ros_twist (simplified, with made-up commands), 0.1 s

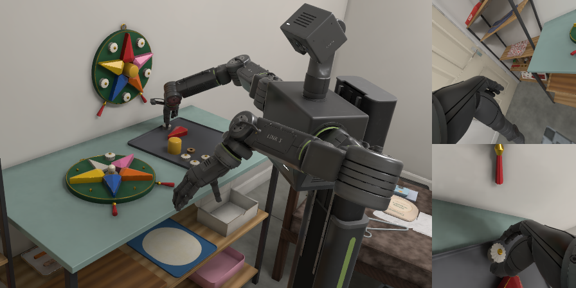R 273 -747 30, 0 1 -100, -19 -98 0, 46, tips 12 10 105, 20 69 106, 6 69 106, -8 34 56, -18 33 50. L 408 178 259, 0 0 -100, -100 0 0, 81, tips 13 10 103, 18 -89 104, 3 -90 105, -11 -90 102, -24 -88 86. Base. Camera 684 1003 831, -31 -84 -44, -95 30 10

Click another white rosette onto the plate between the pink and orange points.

right_twist: {linear: {x: 0.004, y: 0.026, z: 0.000}, angular: {x: 0.00, y: 0.00, z: 0.00}}
right_gripper: {position: 0.046}
right_thumb: {thumb_x: 0.000, thumb_y: 0.000, thumb_z: 0.000}
right_index: {index_x: 0.000, index_y: 0.000, index_z: 0.000}
right_middle: {middle_x: 0.000, middle_y: 0.000, middle_z: 0.000}
right_ring: {ring_x: 0.000, ring_y: 0.000, ring_z: 0.000}
right_little: {little_x: 0.000, little_y: 0.000, little_z: 0.000}
left_twist: {linear: {x: 0.000, y: 0.000, z: 0.000}, angular: {x: 0.00, y: 0.00, z: 0.00}}
left_gripper: {position: 0.081}
left_thumb: {thumb_x: 0.000, thumb_y: 0.000, thumb_z: 0.000}
left_index: {index_x: 0.000, index_y: 0.000, index_z: 0.000}
left_middle: {middle_x: 0.000, middle_y: 0.000, middle_z: 0.000}
left_ring: {ring_x: 0.000, ring_y: 0.000, ring_z: 0.000}
left_little: {little_x: 0.000, little_y: 0.000, little_z: 0.000}
cmd_vel: {linear: {x: 0.000, y: 0.000}, angular: {z: 0.00}}
